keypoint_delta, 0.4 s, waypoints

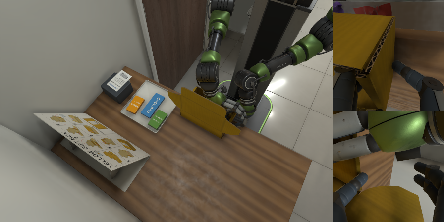R 207 847 392, 65 46 -61, 51 -85 -10, 77, tips 0 -44 146, 12 50 147, -12 50 147. L 213 949 422, -42 89 -19, 74 21 -64, 11, tips 0 14 144, 12 -14 146, -12 -13 145. Base. Camera 979, -8 88 46, 100 9 0

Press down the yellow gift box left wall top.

R501505501491517502510482498t500480498i500500500m500500500 L500500500496499502503501496t500499500i500500500m500500500 B500500500
